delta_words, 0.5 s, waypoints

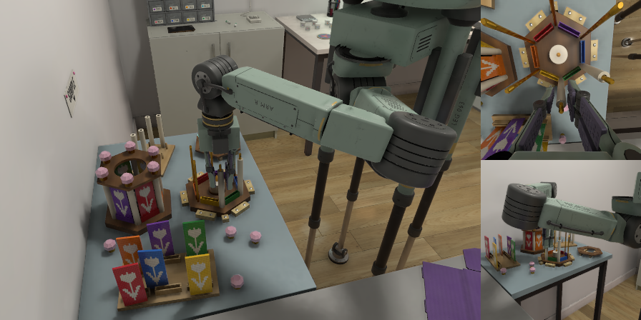R -49 514 638, 0 100 -1, 99 0 15, 24. Base. Camera 617, 0 59 81, 100 1 0

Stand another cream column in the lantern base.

R left 1 up 58 away 1 tipaway 0 B500500500
